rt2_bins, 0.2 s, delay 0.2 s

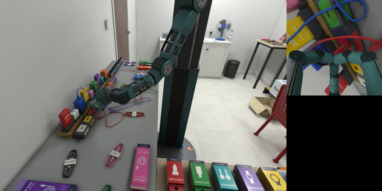R 366 -465 70, 14 -76 -64, 78 48 -40, 0, tips 0 -9 137, 5 3 136, -8 5 137. Base. Camera 958 8 580, -82 -23 -53, -28 96 1

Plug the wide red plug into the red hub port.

0 127 128 125 128 128 128 212 128 128 128 127 128 127 129 127 127 128 128 128
